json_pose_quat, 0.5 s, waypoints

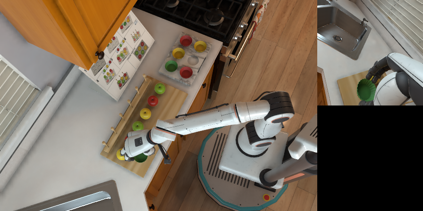R 552 290 98, 2 2 -100, 87 49 3, 61, tips 22 24 177, 33 107 178, 9 107 178, -14 58 84, -30 58 76. Base. Camera 274 475 1460, 19 -30 -93, -93 -35 -8
{"arm": {"position": [0.552, 0.290, 0.098], "rotation": [0.005, 0.503, 0.864, 0.013], "gripper": 0.061, "thumb": [0.022, 0.024, 0.177], "index": [0.033, 0.107, 0.178], "middle": [0.009, 0.107, 0.178], "ring": [-0.014, 0.058, 0.084], "little": [-0.030, 0.058, 0.076]}, "base": [0.000, 0.000, 0.000]}

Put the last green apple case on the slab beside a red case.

{"arm": {"position": [0.537, 0.168, 0.099], "rotation": [0.002, 0.501, 0.866, 0.011], "gripper": 0.047, "thumb": [0.022, 0.033, 0.176], "index": [0.033, 0.102, 0.178], "middle": [0.009, 0.102, 0.177], "ring": [-0.015, 0.060, 0.079], "little": [-0.031, 0.059, 0.072]}}
